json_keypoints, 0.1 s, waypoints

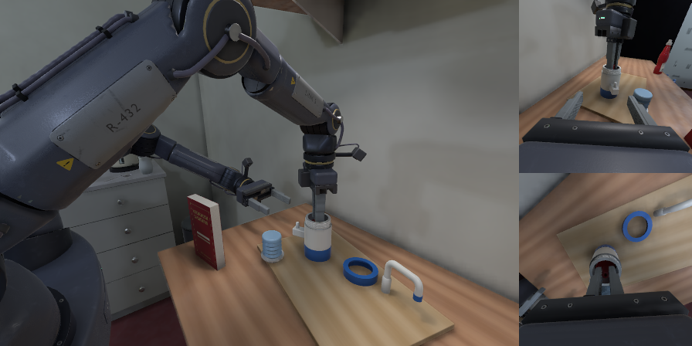R 616 -176 121, 0 0 -100, -57 -82 0, 12. L 618 -23 96, 10 -98 -16, -100 -10 0, 82. Base. Camera 195 -509 387, 58 76 -29, 79 -61 -5
{"right": {"points": [616.1, -175.4, 240.8, 625.3, -162.4, 120.7, 606.9, -188.7, 120.8]}, "left": {"points": [606.6, 94.9, 115.8, 567.4, -27.9, 96.3, 668.9, -17.9, 96.4]}, "base": [0.0, 0.0, 0.000]}

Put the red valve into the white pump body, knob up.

{"right": {"points": [615.7, -175.3, 233.1, 624.3, -163.6, 113.2, 607.6, -187.3, 113.1]}, "left": {"points": [606.1, 94.9, 116.1, 566.9, -27.9, 96.6, 668.4, -18.0, 96.7]}, "base": [-0.3, -0.3, 0.000]}
